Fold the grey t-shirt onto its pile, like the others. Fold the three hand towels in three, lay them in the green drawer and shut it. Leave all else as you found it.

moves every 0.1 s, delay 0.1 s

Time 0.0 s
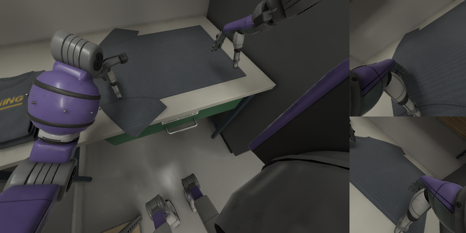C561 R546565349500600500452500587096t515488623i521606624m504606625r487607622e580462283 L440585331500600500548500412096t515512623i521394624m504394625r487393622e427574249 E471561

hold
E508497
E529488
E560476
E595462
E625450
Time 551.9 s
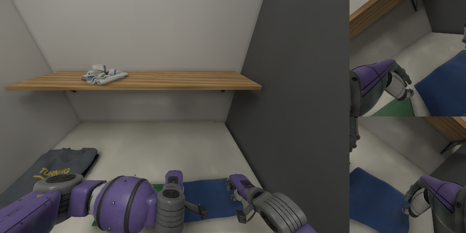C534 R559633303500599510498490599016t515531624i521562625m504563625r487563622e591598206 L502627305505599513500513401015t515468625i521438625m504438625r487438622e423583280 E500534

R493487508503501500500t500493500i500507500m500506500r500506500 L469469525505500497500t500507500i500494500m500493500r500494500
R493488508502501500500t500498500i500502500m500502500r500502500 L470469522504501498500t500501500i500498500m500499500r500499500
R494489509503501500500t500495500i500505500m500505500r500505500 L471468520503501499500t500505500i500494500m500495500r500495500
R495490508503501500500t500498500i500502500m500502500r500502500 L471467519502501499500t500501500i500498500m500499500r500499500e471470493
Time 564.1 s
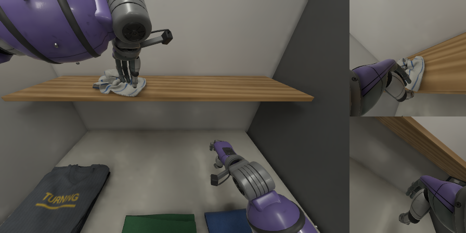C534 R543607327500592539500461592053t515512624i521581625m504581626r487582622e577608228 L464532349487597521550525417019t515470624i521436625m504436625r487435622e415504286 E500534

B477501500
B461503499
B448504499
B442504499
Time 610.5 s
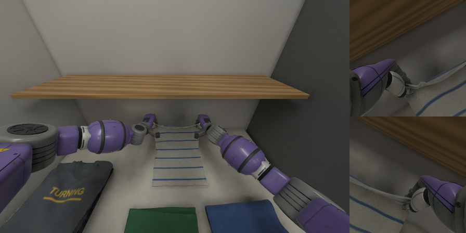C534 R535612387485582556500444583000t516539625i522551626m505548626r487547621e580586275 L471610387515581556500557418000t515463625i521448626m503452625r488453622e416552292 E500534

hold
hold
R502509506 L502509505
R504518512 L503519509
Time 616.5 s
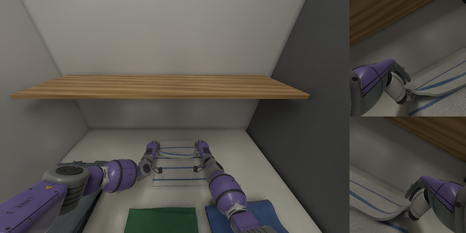C534 R537652375486577562501437578032t515523624i521570625m504570625r487571622e553606257 L473652374516577562499563422032t515476624i521430625m504429625r487429622e428581283 E500534

R500500501t500497500i500503500m500503500r500503500 Lt500504500i500497500m500497500r500497500
Rm500503500
L500500501
hold
R500500500t500497500i500503500m500503500r500503500 Lt500503500i500497500m500497500r500497500
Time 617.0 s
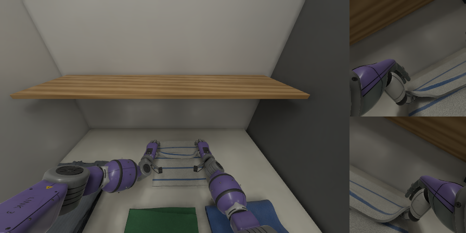C534 R537652375486577562501437578038t515520624i521573625m504573625r487574622e553606257 L473652374516577562499563422038t515480624i521427625m504426625r487426622e428581283 E500534

hold
R500500501
hold
Rt500496500i500503500m500503500r501503500 Lt501503500i500497500m500497500r501497500
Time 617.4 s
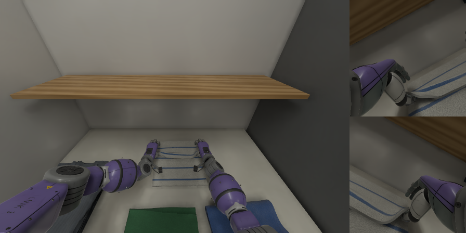C534 R537652376486577562501437578044t515518624i521576625m504576625r487577622e553606258 L473652374516577562499563422044t514483624i521424625m504423625r487423622e428581283 E500534

R500500500 L500499501
Rt500497500r500503500
hold
hold
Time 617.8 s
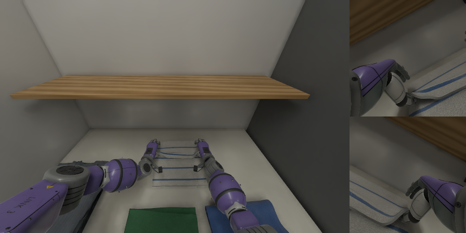C534 R537651376486577562501437578050t515514624i521579625m504579625r487580622e553606258 L473651374516577562499563422049t515485624i521421625m504421625r488421622e428581284 E500534

hold
R501499493 L499500492
R501499485 L499500485
R502499480 L498499481
R501499481 L498499481
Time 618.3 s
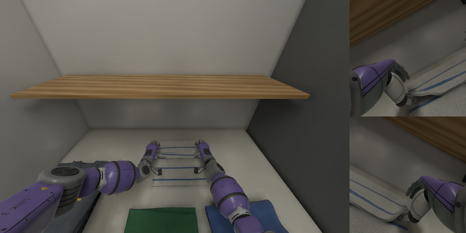C534 R537651372486577562501437578050t515514624i521579625m504579625r487580622e555607254 L473651371516577562499563422049t515485624i521421625m504421625r488421622e426581282 E500534

R501499481 L498500481
R501500481 L499500481e489498495
R502499481 L499499481e489497496
R501499483 L499499482
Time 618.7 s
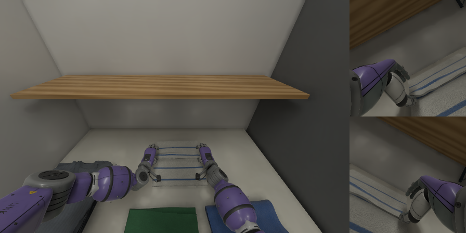C534 R538651364486577562501437578050t515514624i521579625m504579625r487580622e559610246 L472651363516577562499563422049t515485624i521421625m504421625r488421622e420581280 E500534

R501500489 L499500489
R500500496 L499499496
hold
hold
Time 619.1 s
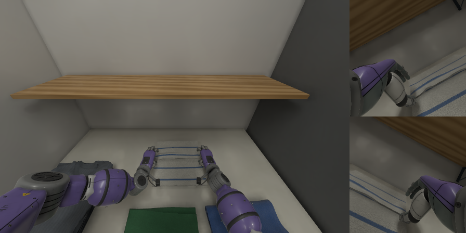C534 R538651360486577562501437578050t515514624i521579625m504579625r487580622e561611241 L472651359516577562499563422049t515485624i521421625m504421625r488421622e417580279 E500534

R501491491495500499500t500501500r500499500e531494498 L502493490495499501500m500501500
R501484480490501498500t500502500e552488497 L503486480490498502500t500499500m501500500r500501500
R501484473487502497500t500501500i500499500m500499500e553484498 L504483475487498503500i500501500m500501500
R499488473486502497500i499500500m501500500r500499500 L504486474486498503500
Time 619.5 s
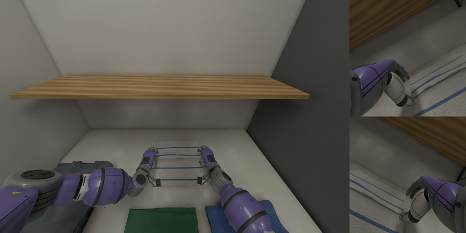C534 R538647355488582556501444583049t515515624i521579625m504579625r487579622e571609240 L472647353513582555500556417049t515485624i521421625m504421625r488421622e413578278 E500534

R499491476486501497500t500505500i500497500m500499500r500499500 L504491476487498503500t500495500i500503500m500501500
R500494477486501497500t500501500i500499500m500499500 L504494477487499503500t500499500i500501500m500501500
R500498478487500497500t500504500i500498500 L504498477487499503500e496488505
R500500479488500497500t500499500r500499500 L503500477487499503500r500501500
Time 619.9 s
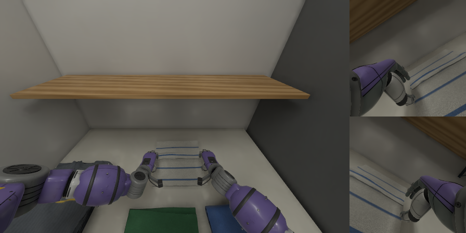C534 R538644344493592539501461592045t515518624i521577625m504578625r487578622e583603240 L474644343509592539500539408044t515482624i521423625m504422625r488422622e409572279 E500534

R500503479488499497500i499500500m500499500 L504503477488498503500m500501500
R500505479488499497500i500501500 L504505478488498503500i500501500m500501500
R499507480488499497500i501500500 L504507480488498503500t500495500i500503500
R500508482488500497500i501500500r500499500 L503508482488499503500t500500501i499500500
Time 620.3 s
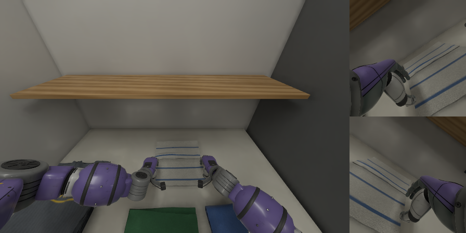C534 R538646335496597523499477597045t515517624i521577625m504577625r487578622e588601241 L475646333504597523501523403045t515483624i521423625m504423625r488422622e408570280 E500534

R500510487489500498500m500499500 L503510486489499503500i499500500
R499512491489500498500 L502512490489498502500t500502500i500499500e508498507
R499516494493500498500 L501516494
R500518497497500499500 L500517497497500501500
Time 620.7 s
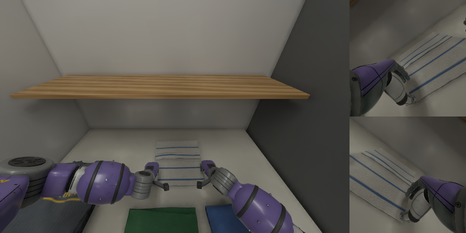C534 R538650329500600508498492600045t515517624i521577625m504576625r487577622e588600242 L476650327500600508503508400044t515483625i521424625m504423625r488422622e410569282 E500534

R500513498 L500514497
L501504499500500500500
R500500500 L500501500
hold
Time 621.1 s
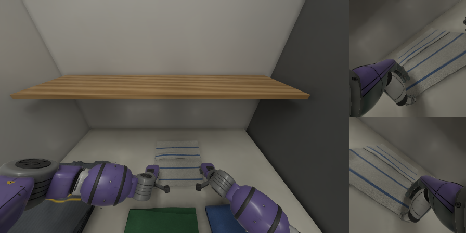C534 R538654328500600507498493600044t515517624i521577625m504576625r487577622e587601242 L476654326500600507502507400044t515483624i521424625m504423625r488422622e412571282 E500534

R500501500
R499505500e501499502 L500504501
R499509500 L501509502
R499512500 L502512502
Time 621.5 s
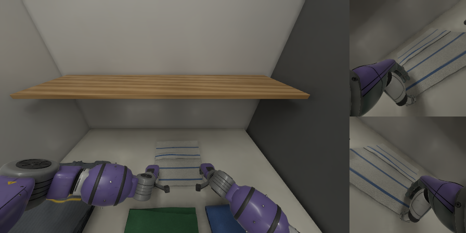C534 R538656328500600507498493600044t515517624i521577625m504576625r487577622e587601242 L476656327500600507503507400044t515483624i521424625m504423625r488422622e412572282 E500534

R498511500 L501511502
L501506502
R499502500 L500502501
L500502500
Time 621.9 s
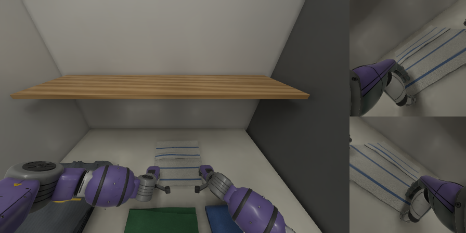C534 R538659328500600507498493600044t514517624i521577625m504576625r487577622e586602243 L476659327500600507503507400045t515483624i521424625m504423625r488422622e414574282 E500534

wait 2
R500502500t501500500 Lm500501500
Lt500499501
R500503500t502500501
hold
Rm500501500 Lt501499500
R500503500
Rt501502500i500498500m500498500r500498500 Lt501498500r499503500
R500503499t501505499m500499500r500494500 L500502499t501494499i500503500m500501500r499507500
R500503497t501511498i499495499m500497499 L500502497t501489498i500506499m500503499
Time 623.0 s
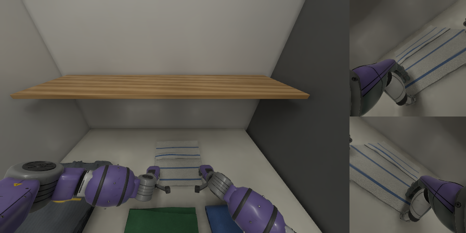C534 R538659328500600507498493600044t514518625i521576625m504576625r487576622e586602243 L476659327500600507503507400044t515483625i521424625m504424625r487424622e414574282 E500534

R500503496t502519496i499491498m500495499 L500502496t502481496i500510498m500505499
R500502496t503525493i499486497m500493498r500498500 L500501496t502475493i499514497m500508498r500502500
R500501496t503523493i500486497m500492498r500498500 L500501496t502479494i499513497m500508499r500503500
R501501496t501514496i500489498m500493499r500496500 L499501496t501487496i499510498m500507499r500504500
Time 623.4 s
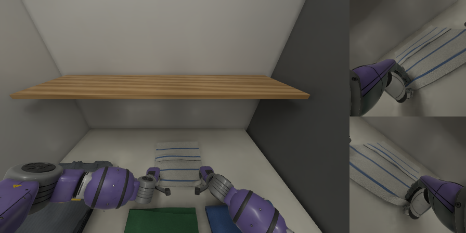C534 R537659327500600507498493600014t516539620i520565623m504570623r487571622e586602241 L476659326500600507503507400014t517462620i521435623m504430623r487430622e414574281 E500534

R501501496t500505499m500494500r500495500 L499501496t500496500i500506499m500505500r500505500
R500500497t500502501i500495500r500494500 L500500497t499499501i500505500r500505500
R500501497t499501501i500496500r500495500 L500501497t499500501i500504500r500505500
R500501497t499500501m500497500r500496500 L500501497t499501501m500503500r500504500e501498502
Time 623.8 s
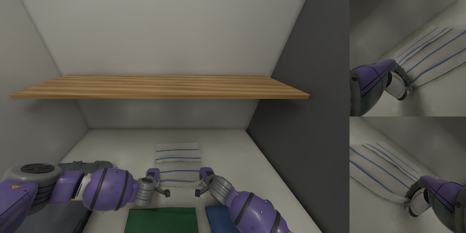C534 R538659325500600507498493600005t517543620i521561624m504565624r487565622e586602240 L476659324500600507503507400005t517457620i520439624m504435624r487435622e413574281 E500534

R500501497m500497500r500496500 L500501497r500504500
R500501497t499502500i500496499m500496500 L500501497t500498500i500504499m500503500
Ri500496499 L500501497t500495499i500505499m500503500
R501501497t500506498i500494498m500496499r500499500 L500501497t500492497i500507498m500504499r500501500
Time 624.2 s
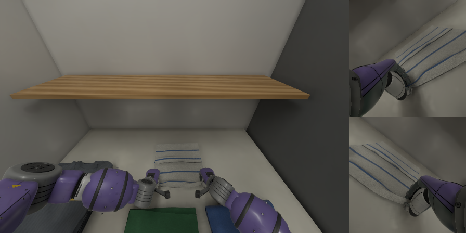C534 R537659324500600507498493600005t517542621i521560624m504563624r487560622e587602239 L476659323500600507503507400005t517459621i520440624m504437624r487440622e413574281 E500534

Rt501511496i500492498m500494499r500498500 Lt501488495i500509497m500505498r500502500
R501501498t501514494i499490497m500493498 L500501498t501485494i500512496m501507498
R500501498t501517492i499487496m500492498 L500501498t501483492i500513495
Rt501518492r500498500 Lt501483492i499514495m501506498r500501500
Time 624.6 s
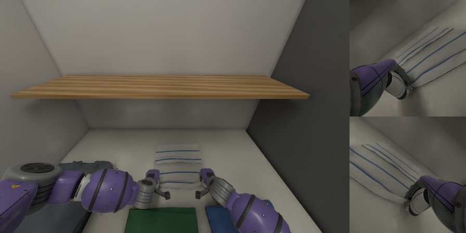C534 R538659324500600507498493600003t517543621i521559624m504561624r487558622e587602239 L476659323500600507503507400001t517456621i521440624m504440624r487441622e413574281 E500534

Rt501516493 L500502499t501484493m500506498r500502500
Rt501515494i500488496r500498500 L500502499t500486494i499513496
Rt502518492i500486495m501493498 Lt501483492i500515495m500507498
Rr500499500 Lt501482491m500508497r500501500
R501502499t502520490i499485494m501492497r500499500 L500502499t501481490i500516494r500502500
Rt502521490i499484494m500492497r500499500 Lt501480490
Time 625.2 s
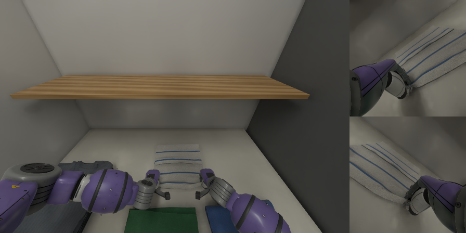C534 R538659323500600507498493600001t517543622i522559625m504559625r487556622e587602238 L476659322500600507503507400000t517456621i521441624m504441624r487444622e413574281 E500534

Li499516494
Rm500492497 L500502499m501507497
Rt501522490i498483494r500499500
Rt501522489
Ri498483493m501491497r500499500
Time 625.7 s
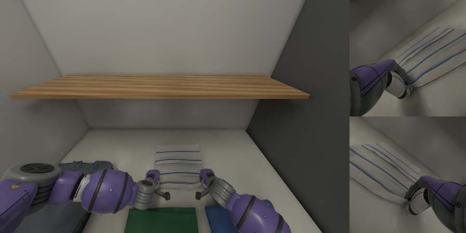C534 R538659323500600508498492600001t517543622i522559625m504559625r487555622e587602238 L476659322500600507503507400000t518456621i521441625m504442624r487445622e413574281 E500534

Rt502523489i498482493r500498500
hold
Rm500491496
hold
Rt503524488
hold
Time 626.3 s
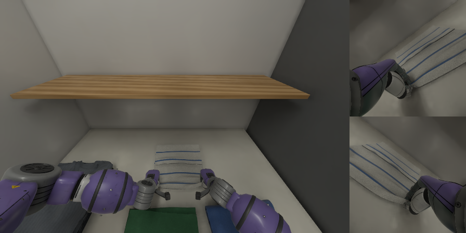C534 R537659323500600508498492600000t516543622i519559625m504557625r487553622e587602238 L476659322500600507503507400000t518456621i521441625m504442624r487445622e413574281 E500534

R501501500 L500501500
R501498500 L500498500
R501493500500500500500 L500494501500500500500i499517493
R501488501 L500490502t501480490r500501500
R500482505501500500500 L500484507501500500500i499517494
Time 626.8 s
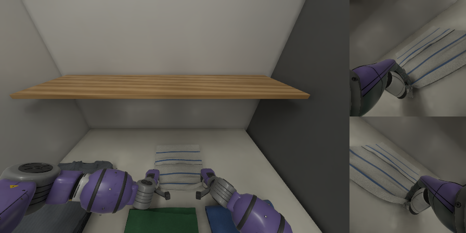C534 R538657323500600507498493600000t516543622i519559625m504557625r487553622e588602238 L476657322500600507502507400000t518456621i521441625m504444623r487445622e413574280 E500534

R499476512502500500500 L499477513502500500500m500506498
R499473518503500500500 L499473519503500500500t501479490e497484507
R499472522503500500500 L500472522503500500500i498517493r500501500
R500476523503500500500 L500475523503500500500t501479490i498518493
